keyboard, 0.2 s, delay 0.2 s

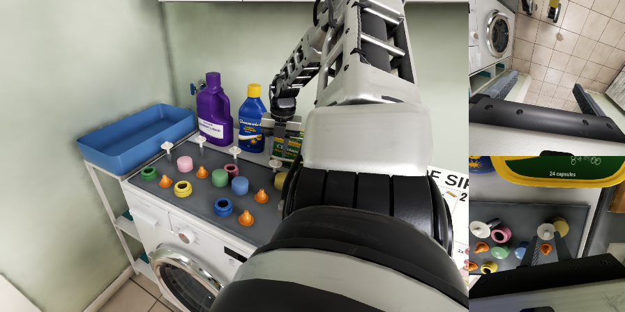R 134 392 594, 0 100 0, 96 0 -27, 29. L -365 63 -60, 0 100 0, -45 0 -89, 110. Base. Head -63 34. Camera 514, 0 56 83, 100 0 0

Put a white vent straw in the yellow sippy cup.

R> f6
